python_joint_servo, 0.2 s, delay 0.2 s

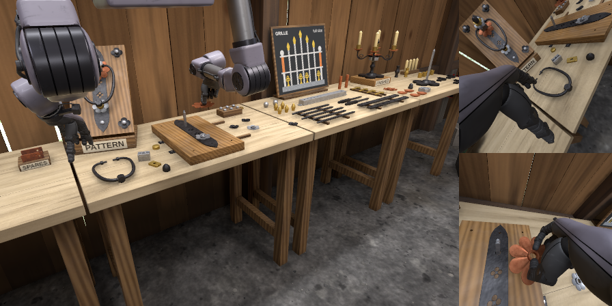R joints -17 6 111 -5 -59 39, 394 -309 962, 7 22 -97, 86 -50 -5, 10, tips 15 29 109, 22 61 110, 5 45 63, -12 43 56, -28 40 51. L joints -55 1 137 22 -51 -37, 160 220 973, 0 0 -100, -88 48 0, 96, tips 15 12 123, 26 -105 124, 5 -106 125, -16 -106 122, -40 -102 103. Torso joints 663. Base. Camera -742 254 1323, 77 -47 -43, -53 -85 -3
right.servo_j([-0.291, 0.100, 1.940, -0.080, -1.037, 0.688])
right.gripper.move(0.010)
right.move_thumb(0.015, 0.029, 0.109)
right.move_index(0.022, 0.061, 0.110)
right.move_middle(0.005, 0.045, 0.063)
right.move_ring(-0.012, 0.043, 0.056)
right.move_little(-0.028, 0.040, 0.051)
left.servo_j([-0.958, 0.011, 2.393, 0.381, -0.883, -0.650])
left.gripper.move(0.096)
left.move_thumb(0.015, 0.012, 0.123)
left.move_index(0.026, -0.105, 0.124)
left.move_middle(0.005, -0.106, 0.125)
left.move_ring(-0.016, -0.106, 0.122)
left.move_little(-0.040, -0.102, 0.103)
torso.move(0.663)
base.move(0.000, 0.000, 0.000)

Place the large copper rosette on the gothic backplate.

right.servo_j([-0.111, -0.012, 1.837, 0.068, -1.114, 0.248])
right.gripper.move(0.000)
right.move_thumb(0.019, 0.046, 0.101)
right.move_index(0.021, 0.046, 0.101)
left.servo_j([-0.958, 0.012, 2.393, 0.383, -0.883, -0.650])
